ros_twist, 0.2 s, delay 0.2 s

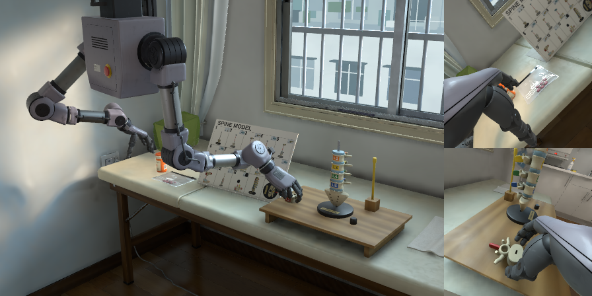R 480 -347 78, 37 8 -93, 21 -98 0, 56, tips 15 11 125, 24 82 125, 5 82 125, -11 40 66, -27 38 60. L 200 305 145, 0 0 -100, -100 0 0, 96, tips 15 12 123, 26 -105 124, 5 -106 125, -16 -106 122, -40 -102 103. Base. Camera -850 -1684 866, 57 76 -30, 80 -61 -1

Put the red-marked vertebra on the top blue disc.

right_twist: {linear: {x: 0.000, y: 0.000, z: 0.000}, angular: {x: 0.00, y: 0.00, z: 0.00}}
right_gripper: {position: 0.048}
right_thumb: {thumb_x: 0.001, thumb_y: 0.029, thumb_z: -0.001}
right_index: {index_x: 0.000, index_y: -0.025, index_z: 0.004}
right_middle: {middle_x: 0.000, middle_y: -0.023, middle_z: -0.001}
right_ring: {ring_x: 0.000, ring_y: 0.000, ring_z: 0.000}
right_little: {little_x: 0.000, little_y: 0.000, little_z: 0.000}
left_twist: {linear: {x: 0.000, y: 0.000, z: 0.000}, angular: {x: 0.00, y: 0.00, z: 0.00}}
left_gripper: {position: 0.096}
left_thumb: {thumb_x: 0.000, thumb_y: 0.000, thumb_z: 0.000}
left_index: {index_x: 0.000, index_y: 0.000, index_z: 0.000}
left_middle: {middle_x: 0.000, middle_y: 0.000, middle_z: 0.000}
left_ring: {ring_x: 0.000, ring_y: 0.000, ring_z: 0.000}
left_little: {little_x: 0.000, little_y: 0.000, little_z: 0.000}
cmd_vel: {linear: {x: 0.000, y: 0.000}, angular: {z: 0.00}}
